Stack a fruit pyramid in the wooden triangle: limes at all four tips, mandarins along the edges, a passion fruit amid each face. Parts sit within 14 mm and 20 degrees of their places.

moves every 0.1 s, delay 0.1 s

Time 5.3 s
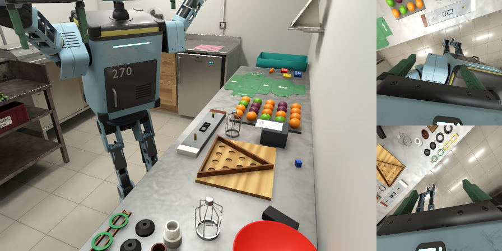C528 R425518392505600494419500442110e376501445 L498508556500600499418500442110e523487622

B524518480
B518513485
B511508491
hold
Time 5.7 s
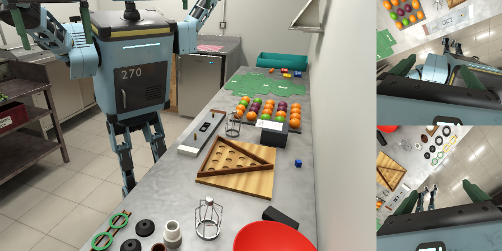C528 R428518389505600493416500446110e381501444 L508508550500600499416500446110e536487614

hold
B500500500
hold
L502501498
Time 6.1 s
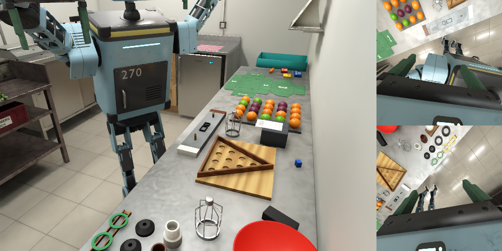C528 R426518389505600493416501446110e380501444 L507507550501600499416500446110e536487614

L502502497500499501500
L500502498499497502500
L499502498498496502500
L500503497498496503500e498501505
